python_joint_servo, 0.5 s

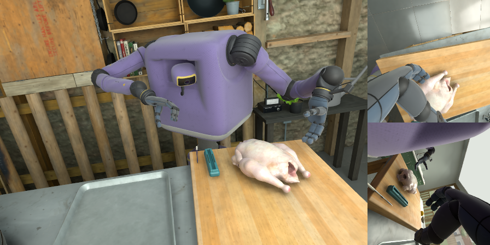R joints 77 28 -94 119 35 -22 5, 369 87 1098, 46 50 -73, -31 86 40, 55, tips 17 5 105, 26 76 106, 7 76 106. L joints -42 17 79 127 88 -93 132, 174 534 1075, 94 -28 -21, 21 -6 98, 83, tips 17 11 104, 26 -92 106, 7 -92 106. Torso joints 448. Camera 967 707 1448, -69 -61 -39, -62 77 -11
right.servo_j([1.350, 0.483, -1.648, 2.083, 0.606, -0.378, 0.083])
right.gripper.move(0.055)
right.move_thumb(0.017, 0.005, 0.105)
right.move_index(0.026, 0.076, 0.106)
right.move_middle(0.007, 0.076, 0.106)
left.servo_j([-0.726, 0.297, 1.376, 2.219, 1.544, -1.619, 2.310])
left.gripper.move(0.083)
left.move_thumb(0.017, 0.011, 0.104)
left.move_index(0.026, -0.092, 0.106)
left.move_middle(0.007, -0.092, 0.106)
torso.move(0.448)

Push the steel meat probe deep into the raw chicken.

right.servo_j([1.330, 0.480, -1.651, 2.058, 0.631, -0.357, 0.052])
right.move_middle(0.007, 0.076, 0.107)
left.servo_j([-0.701, 0.240, 1.267, 2.160, 1.443, -1.563, 2.210])
torso.move(0.491)
